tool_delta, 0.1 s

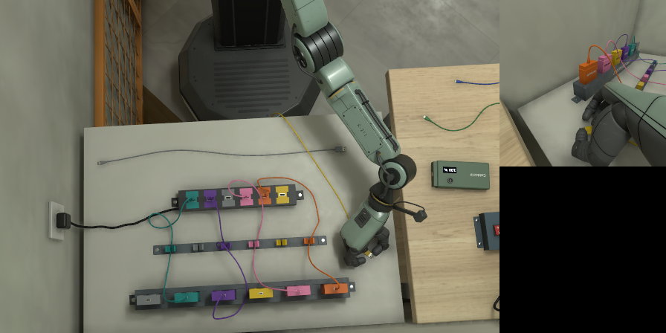R 307 1414 49, 28 82 -50, -88 1 -48, 9, tips 22 36 128, 23 77 131, 8 52 89, -14 48 80. Base. Camera 2269, 0 98 20, 100 0 0

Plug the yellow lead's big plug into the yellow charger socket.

R499497493499495500501t500500500i500500500m500500500r500500500 B500500500
